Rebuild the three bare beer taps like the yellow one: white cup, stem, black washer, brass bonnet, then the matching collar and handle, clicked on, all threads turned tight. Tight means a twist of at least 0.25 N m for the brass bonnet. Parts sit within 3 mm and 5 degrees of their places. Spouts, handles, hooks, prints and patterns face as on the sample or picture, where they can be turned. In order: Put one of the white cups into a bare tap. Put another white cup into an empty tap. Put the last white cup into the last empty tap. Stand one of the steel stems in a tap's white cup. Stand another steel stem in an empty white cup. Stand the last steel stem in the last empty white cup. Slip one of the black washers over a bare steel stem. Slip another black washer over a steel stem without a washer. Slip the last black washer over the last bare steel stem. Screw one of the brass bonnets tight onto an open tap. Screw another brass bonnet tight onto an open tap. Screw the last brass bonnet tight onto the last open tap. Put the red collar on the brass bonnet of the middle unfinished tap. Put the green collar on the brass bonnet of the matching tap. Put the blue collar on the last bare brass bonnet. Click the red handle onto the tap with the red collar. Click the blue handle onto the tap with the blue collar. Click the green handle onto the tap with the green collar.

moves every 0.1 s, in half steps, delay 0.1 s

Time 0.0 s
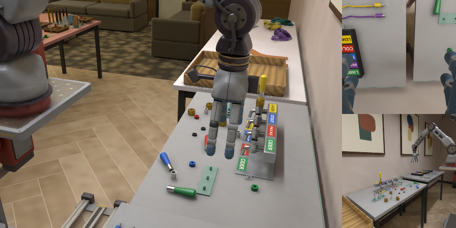C526 R531588410499600500529500596126t518426647i518574647m482574647r482426647e462467438

hold
B500503504
B500509513
B500518527
B500528540
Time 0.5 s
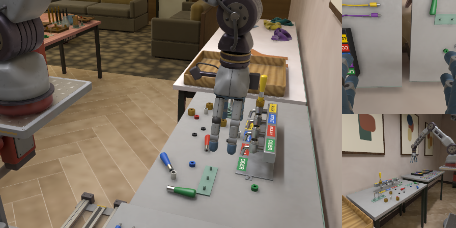C526 R535588421499600500525500597126t518426647i518574647m482574647r482426647e465467446

B501536551
B503543560
B506548567
B508551572
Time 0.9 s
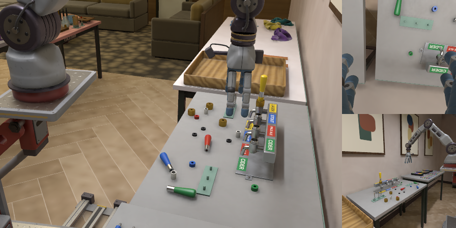C526 R548588472499600500508500600126t518426647i518574647m482574647r482426647e474467484

B511552575
B514550574
B516548571
B518543566
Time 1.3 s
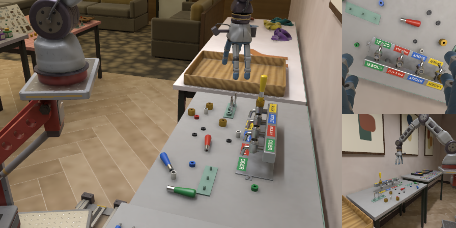C526 R556588537499600500485500599126t518426647i518574647m482574647r482426647e481467532

B518537558
B515529548
B512522537
B509514524
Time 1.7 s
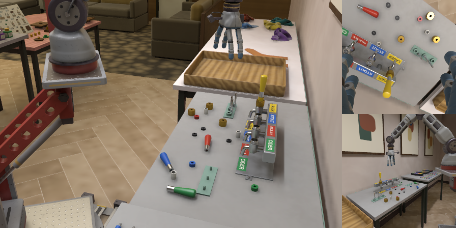C526 R556588580499600499470500596126t518426647i518574647m482574647r482426647e483467564

B505506511
hold
hold
hold
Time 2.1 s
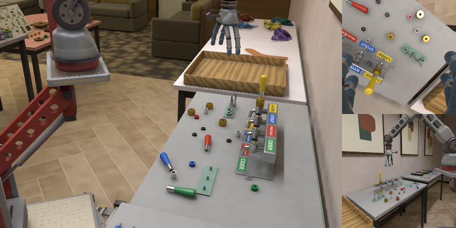C526 R555588585499600500469500595126t518426647i518574647m482574647r482426647e483467568

hold
R479490506500506500500
R456478512501514502500
R434466516502534501500
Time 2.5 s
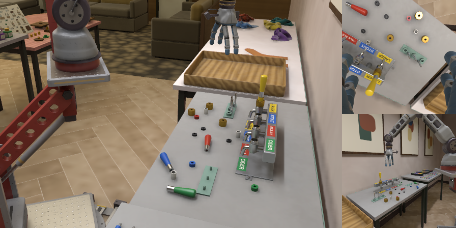C526 R552586586499600500472500596126t518426647i518574647m482574647r482426647e482466568

R422462519505556503500
R413456522506566507500
R413456522506570509500
R411456522506572509500
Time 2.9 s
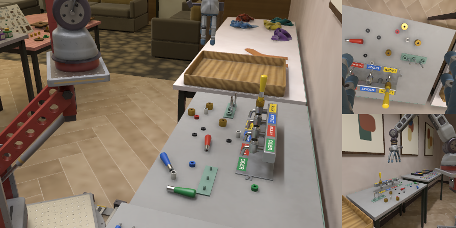C526 R533576591497600505520496598126t518426647i518574647m482574647r482426647e464454567

R411456524505572509500
R411458522503572510500
R411456522503572512500
R413456522505568511500
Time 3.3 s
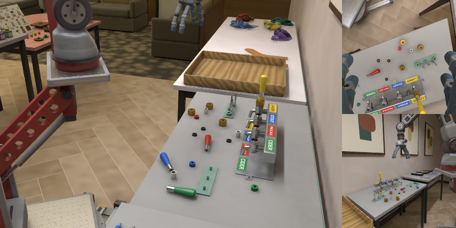C526 R513567596494599510569497573126t518426647i518574647m482574647r482426647e446447564

R418460520503560510500
R432468516502540508500
R452476513502520506500
R477488506
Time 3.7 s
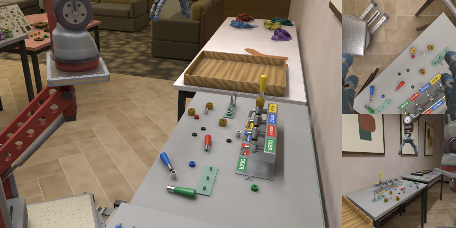C526 R499560599493599513588499548126t518426647i518574647m482574647r482426647e434443560

R492496502
hold
hold
R502502499
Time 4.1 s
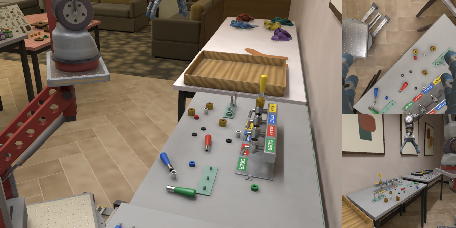C526 R497559600493599513588500547126t518426647i518574647m482574647r482426647e431443559

R504506501
R504514501e504512501
R504522501e504524499
R504532501e501532498
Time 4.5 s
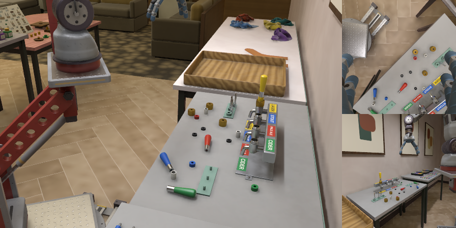C526 R498562600493599513588500547126t518426647i518574647m482574647r482426647e432446560

R500540500e504536499
R502550501e508540500
R501552502e508542500
R500548500e506542498
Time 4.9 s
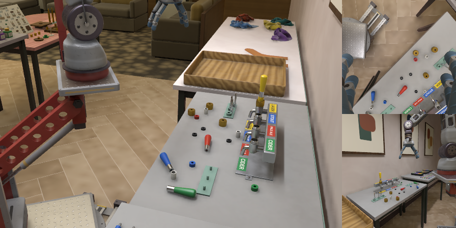C526 R498572601493599513588500547126t518426647i518574647m482574647r482426647e434454560

R500542500e501540498
R500540500e501540498
R498542501500500500500e501540498
R498542499e501540498
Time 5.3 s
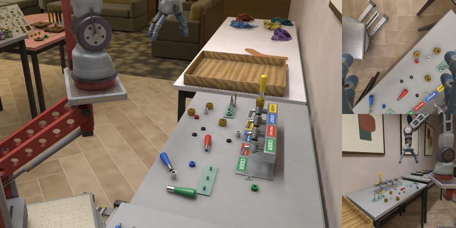C526 R498582601493599513588500547126t518426647i518574647m482574647r482426647e434463559

R498540499e501540498
R500538500e499540496
R500540500e501542498
R500542500e501542498
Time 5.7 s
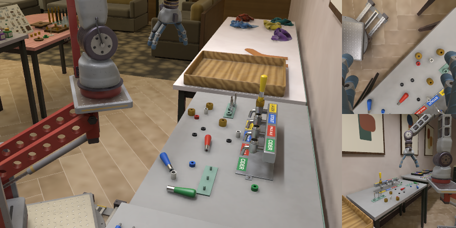C526 R498591600493599513588500547126t518426647i518574647m482574647r482426647e435472559

R498540501e499542496
R498540499e499542496
R498540499e499542496
R500540500e499542498
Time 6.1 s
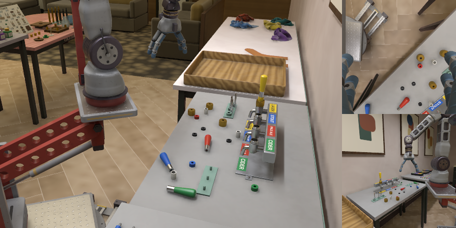C526 R498600600493599513588500547126t518426647i518574647m482574647r482426647e434481558

R500544500e501542498
R498544499e499542498
R498540501e499542496
R498538501e497542497
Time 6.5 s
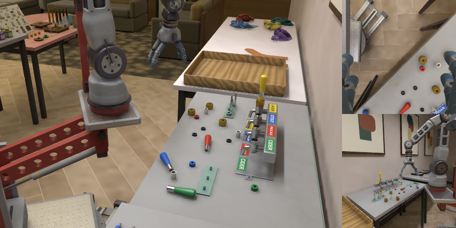C526 R498608600493599513588500547126t518426647i518574647m482574647r482426647e434488557

R498540499e499542496
R498538499e497542497
R500532500e494542493
R500524500e492536494
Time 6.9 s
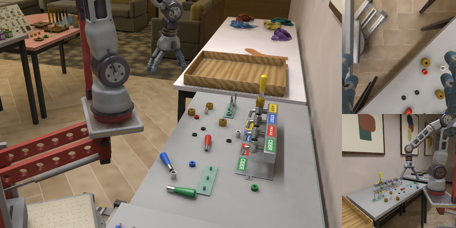C526 R497617600493599513588500547126t518426647i518574647m482574647r482426647e433500556

R500514500e495520497
R500504500
hold
hold
hold
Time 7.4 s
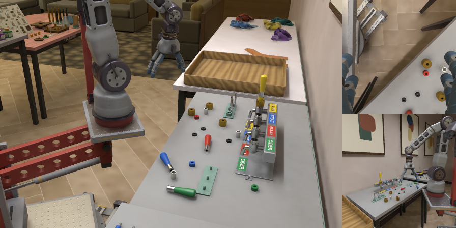C526 R497619600493599513588500547126t518426647i518574647m482574647r482426647e433503556

R510504499t500503500i500497500m500497500r500503500
R520506499t500506500i500494500m500494500r500506500
R525508499t500509500i500491500m500491500r500509500
R525510499t500510500i500490500m500490500r500510500
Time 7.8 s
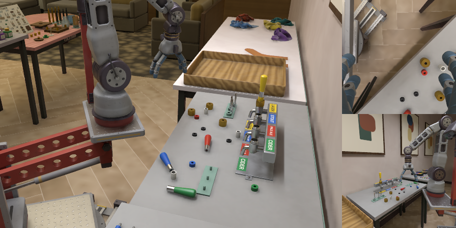C526 R501620600493599513588500547120t518432647i518568647m482568647r482432647e436502558

R533518499498498499500t500509500i500490500m500490500r500510500
R542526501498496499500t500507500i500489500m500489500r500511500
R546530502497496497500t500506500i500489500m500489500r500511500
R546530500497496497500t500505500i500489500m500489500r500511500
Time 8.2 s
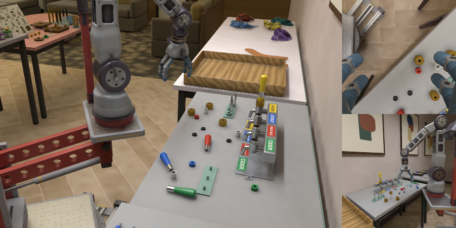C526 R509625600493599511587500549096t518442647i518555647m482555647r482445647e447502563

R548532499497494497500t500506500i500489500m500489500r500511500
R549536499495494497500t500507500i500489500m500489500r500511500
R549536499495494497500t500508500i500489500m500489500r500511500
R550536501495494495500t500509500i500489500m500489500r500511500
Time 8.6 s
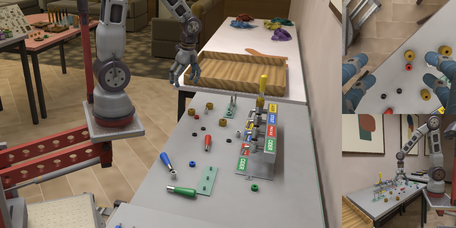C526 R518631600495599509585500552078t518449647i518544647m482544647r482456647e457503567

R548536501495492495500t500509500i500488500m500488500r500512500
R548536499497492497500t500509500i500489500m500489500r500511500
R548536499497494497500t500508500i500495500m500495500r500505500
R546536500495494495500t500509500i500496500m500496500r500504500
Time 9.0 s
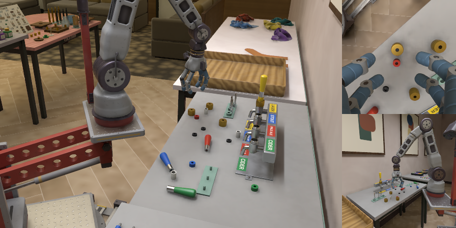C526 R530640600497600505582500558053t518461647i518530647m482530647r482470647e474507574

R544536501495494495500t500510500
R541536499495494497500t500505500
R541536499497494497500i500498499m500498499r500502499
R539534500497494497500t500503500i500499500m500499500r500501500
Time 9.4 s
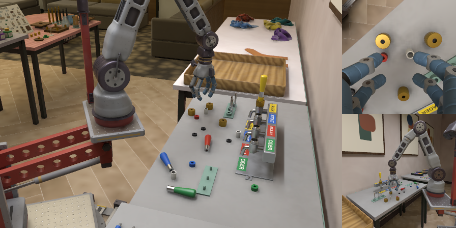C526 R540648600499600501579500561043t518469647i518528647m482528647r482472647e486511578

R529526500
R519520501
R516518500499500498500
R515518500
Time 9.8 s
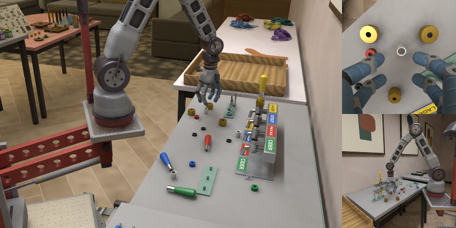C526 R545653600500600500578500563040t518472647i518528647m482528647r482472647e492515580

R508512500
hold
hold
hold
R500520500500498500500t500505500i500496500m500496500r500504500
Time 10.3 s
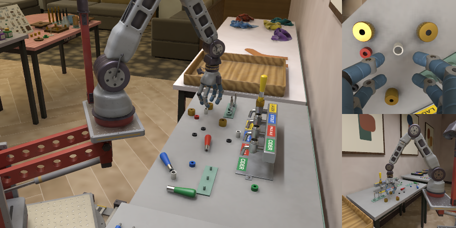C526 R546655600500600500578500563039t518472647i518528647m482528647r482472647e494515580

R500540500t500508500i500492500m500492500r500508500
R500548500t500511500i500489500m500489500r500511500
R498540501t500511500i500488500m500488500r500512500
R500524500t500506500i500494500m500494500r500506500
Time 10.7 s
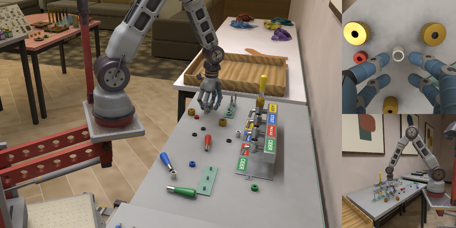C526 R546664600500600500578500563019t518483647i518518647m482518647r482482647e500520582

R500508500t500505499i500494499m500494499r500506499
Rt500504498i500494498m500495498r500505498
Rt500508496i500488495m500490495r500510495
Rt500511495i500484493m500487494r500513494
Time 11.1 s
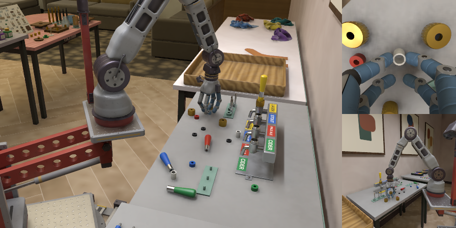C526 R546665600500600500578500563014t518486647i518516647m482512646r482488646e501520583

Rt500510496
Rt500510496i500484493
Ri500484494
hold
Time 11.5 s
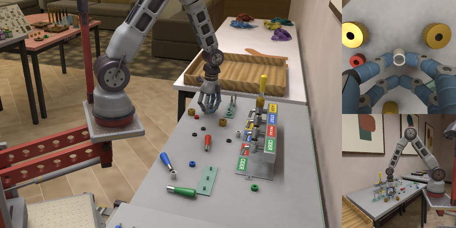C526 R546665600500600500578500563013t518486646i518515646m482506643r482494643e501520583

hold
R500492500
R499480498
R504464491
R511452478
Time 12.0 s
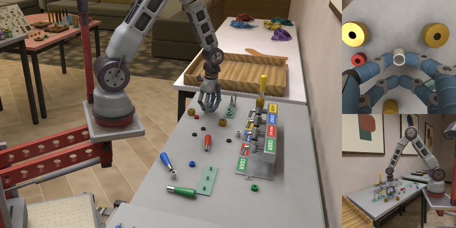C526 R546662599500600500577500563013t518486646i518515647m482506643r482494643e498518581

R527438453498494501500
R543432428498486501500
R552436411500478500500
R561444403500470500500
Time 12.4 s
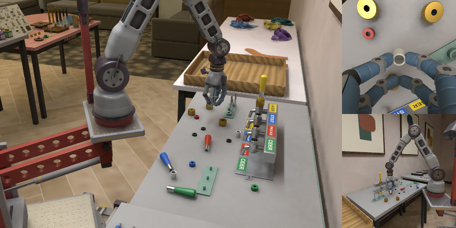C526 R553648588500600500573500569013t518486646i518515647m482506643r482494643e493514572

R566452401498464501500
R571458402498462501500
R576466405498464499500
R581472408498464499500
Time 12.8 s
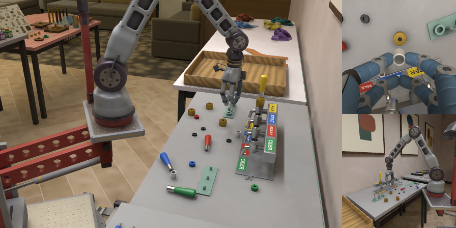C526 R566639569500600501555500584013t518486646i518515647m482506643r482494643e495514564

R587480416498466501500
R586488429500472500500
R573496449499482498500
R554500469498490499500
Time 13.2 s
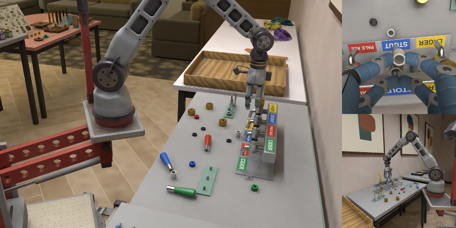C526 R587634549500600501531499595013t518486646i518515647m482506643r482494643e508523556

R530502488
hold
R500500500
hold
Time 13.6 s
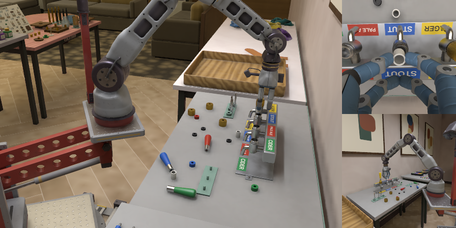C526 R592634546500600500528500596013t518486646i518515647m482506643r482494643e510525555

hold
R501506504
R504512505
R501516504
R500516500
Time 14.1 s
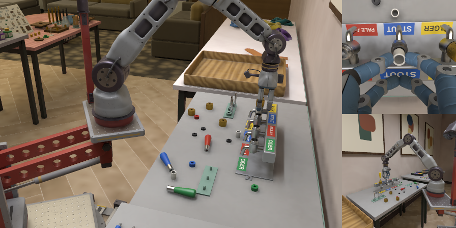C526 R592636547500600500529500596013t518486646i518515647m482506643r482494643e511525555

R500520500
R500524500
R500520500
R500514500
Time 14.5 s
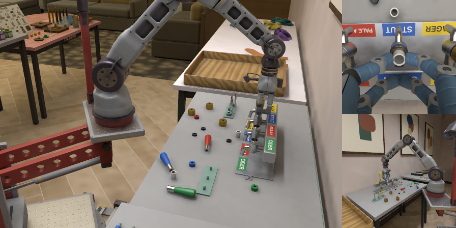C526 R592641547500600500529500596013t518486646i518515647m482506643r482494643e513527555

hold
hold
Rt500505498i500492497m500497499r500503499
Rt500501500i500500501m500499500r500501500
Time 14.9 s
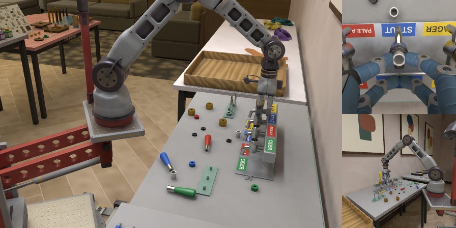C526 R592641547500600500529500596013t518486646i518515646m482506643r482494643e513527555

Rt500499500i500501500m500501500r500499500
hold
Rt500499500i500501500m500501500r500499500
Rt500499500i500501500m500501500r500499500
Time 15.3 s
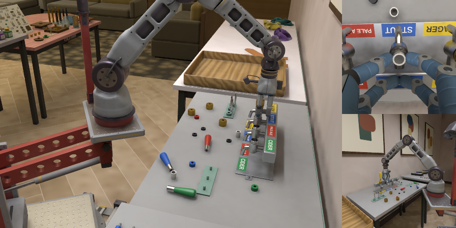C526 R592641547500600500529500596016t518485647i518517647m482507643r482493643e513527555

Rt500495500i500505500m500505500r500495500
Rt500490500i500509500m500512502r500488502
Rt500485500i500514500m500517503r500483503
Rt500491500i500508500m500515503r500485503
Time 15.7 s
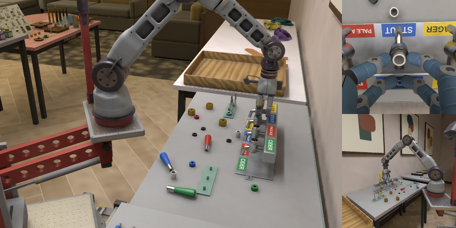C526 R592642547500600500529500596029t518478647i518522647m482514644r482486644e513527555

Rt500497500
Ri500499500m500505501r500495501
R488498503i500499500
R465498509
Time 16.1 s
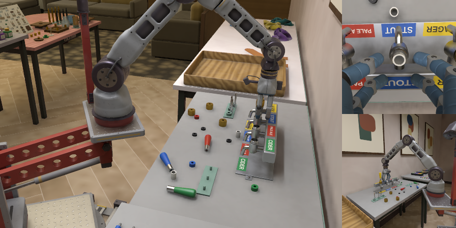C526 R592642547500600500529500596041t518472647i518528647m482526647r482474647e513527555

R434508518500490500500m500501500r500499500
R405530526500474500500
R409548525500466500500
R440556516500468500500
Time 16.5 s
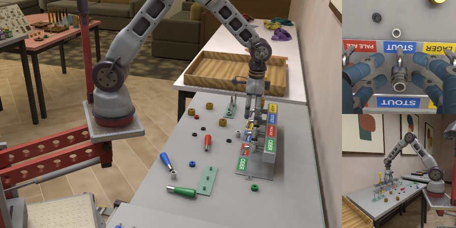C526 R576646551500600500516500599040t518472647i518528647m482527647r482473647e505520557

R482552503501476502500
R521534492501484502500
R532518489500490500500
R519506493
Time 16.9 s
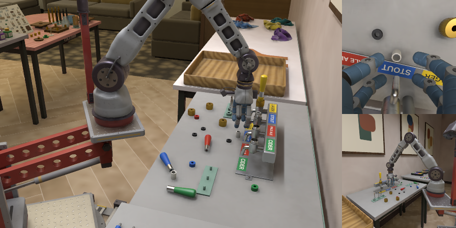C526 R574655552500600500500500600040t518472647i518528647m482528647r482472647e510524556

hold
hold
hold
R501518502500496500500t500504500i500496500m500496500r500504500
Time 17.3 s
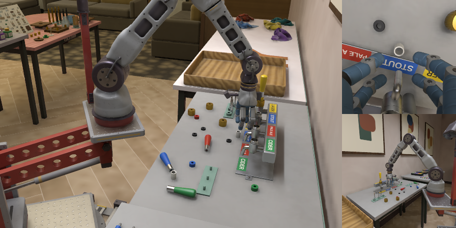C526 R576656551500600500499500600040t518472647i518528647m482528647r482472647e510525556

R501536502500490500500t500507500i500493500m500492500r500507500
R502542501t500510500i500490500m500489500r500511500
R500534500t500511500i500489500m500488500r500512500
R500522500t500503499i500497499m500498499r500502499
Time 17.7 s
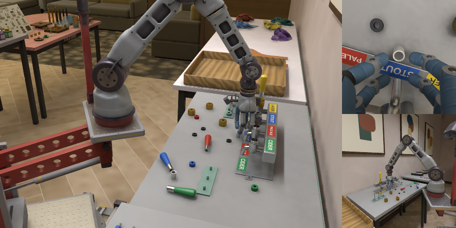C526 R576664551500600500494500600021t518482647i518519647m482518647r482482647e515528556

R500506500t500505498i500492497m500492497r500507497
Rt500508497i500487495m500487495r500512495
Rt500512496i500484494m500484494r500516494
Ri500486496m500488496r500512496
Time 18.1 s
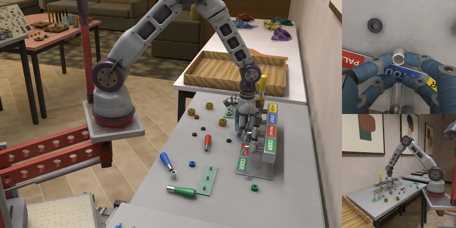C526 R576664551500600500494500600013t518485646i518514645m482506643r482493643e515529556

Rm500494498
Rt500509497i500486495
hold
hold
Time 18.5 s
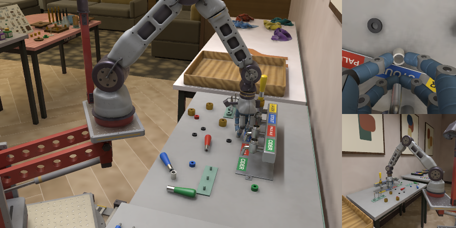C526 R576664551500600500494500600013t518485646i518515646m482506643r482494643e515529556

R500492500
R498480501
R492466500
R482450496
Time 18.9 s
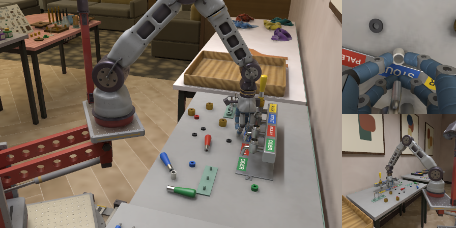C526 R576662551500600500494500600013t518485646i518514646m482506644r482491645e514528556

R475420484500504500500i500487495m500491496r500512494
R475402469500510500500m500489494r500517492
R481400451500518500500m500495497r500506497
R491406436500526500500
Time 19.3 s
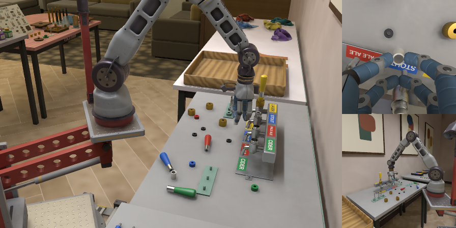C526 R571645546500600500500500600013t518485646i518514646m482505643r482494643e503520555

R508420423500528500500
R525440418500526500500
R548476427500524500500
R561506442500520500500
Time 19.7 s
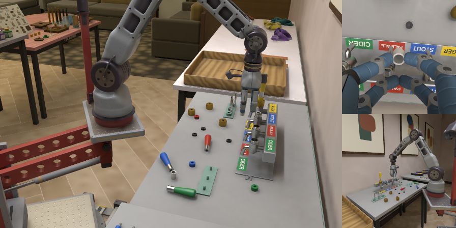C526 R576629528501600500522500598013t518485646i518514646m482506643r482494643e498517548

R554524462500514500500
R540524479500508500500
R523518492
hold
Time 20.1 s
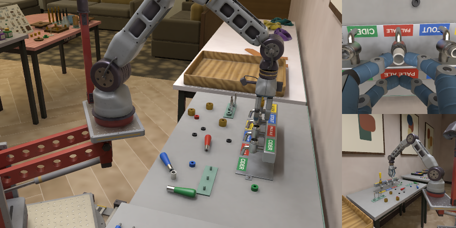C526 R585634523500600501529499596013t518485646i518514646m482506643r482494643e506523544

hold
hold
R502506499
R504512499
R502516499
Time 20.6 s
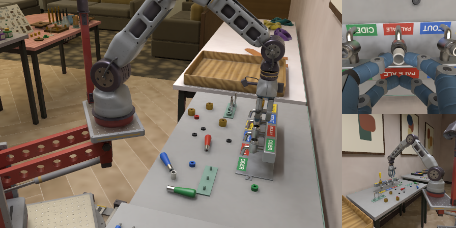C526 R585634523500600500529500596013t518485646i518514646m482506643r482494643e507523544

R500516500
R500520500
R500524500
R500520500
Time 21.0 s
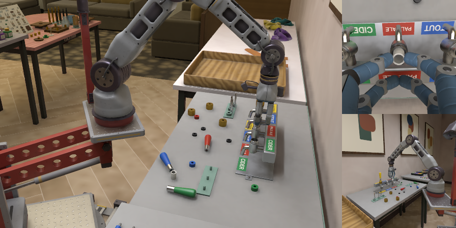C526 R585639522500600500529500596013t518485646i518514646m482506643r482494643e509525544

R500512500
R500506500
hold
hold
